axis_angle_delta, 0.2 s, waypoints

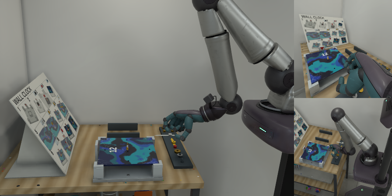R 402 -73 953, 55 21 -81, 60 -77 21, 17, tips 17 25 106, 17 70 107, 6 44 74, -10 40 66, -22 39 60. Base. Camera 599 789 1352, -12 -95 -28, -99 11 4

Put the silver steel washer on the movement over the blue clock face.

position: -2.5 -1.6 -0.8; rotation: -0.44 0.45 0.78 29.8; gripper: 1.7; thumb: 0.0 0.0 0.0; index: 0.0 0.0 0.0; middle: 0.0 0.0 0.0; ring: 0.0 0.0 0.0; little: 0.1 0.0 -0.1
base: 0.0 0.0 0.0
